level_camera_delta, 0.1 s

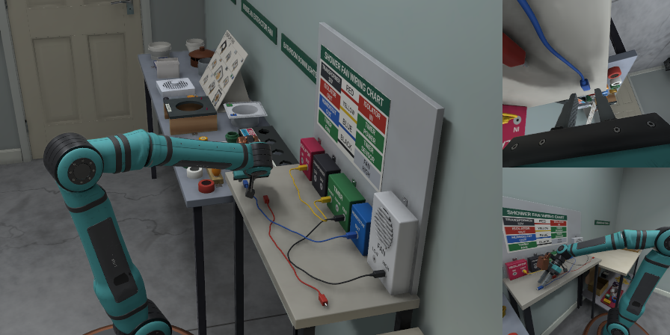R -12 983 1851, -14 67 73, -98 0 -19, 32. Camera 1019, 0 46 89, 100 0 0

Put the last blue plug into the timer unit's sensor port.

R499518503500497500500
